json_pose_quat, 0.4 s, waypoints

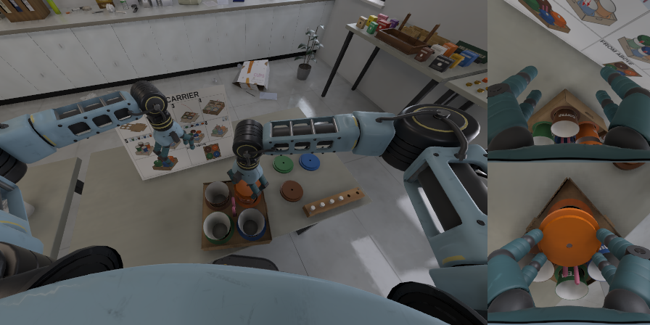R 371 21 132, 0 0 -100, -57 -82 0, 66, tips 19 -40 130, 19 42 131, -19 41 131, -19 -40 131. L 464 279 152, 0 0 -100, 83 -55 0, 79, tips 19 48 131, 19 -47 131, -19 -48 131, -19 48 131. Base. Head 6 56. Camera 125 8 632, 55 5 -83, 10 -100 0
{"right": {"position": [0.371, 0.021, 0.132], "rotation": [0.002, 0.954, -0.300, -0.001], "gripper": 0.066, "thumb": [0.019, -0.040, 0.130], "index": [0.019, 0.042, 0.131], "middle": [-0.019, 0.041, 0.131], "ring": [-0.019, -0.040, 0.131]}, "left": {"position": [0.464, 0.279, 0.152], "rotation": [0.001, 0.881, 0.472, 0.000], "gripper": 0.079, "thumb": [0.019, 0.048, 0.131], "index": [0.019, -0.047, 0.131], "middle": [-0.019, -0.048, 0.131], "ring": [-0.019, 0.048, 0.131]}, "base": [0.000, 0.000, 0.000], "head": [0.100, 0.980]}

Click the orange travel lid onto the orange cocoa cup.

{"right": {"position": [0.370, 0.021, 0.100], "rotation": [0.001, 0.954, -0.300, 0.001], "gripper": 0.051, "thumb": [0.019, -0.032, 0.130], "index": [0.019, 0.029, 0.130], "middle": [-0.019, 0.029, 0.130], "ring": [-0.019, -0.028, 0.130]}, "left": {"index": [0.019, -0.048, 0.131], "middle": [-0.019, -0.049, 0.131]}}
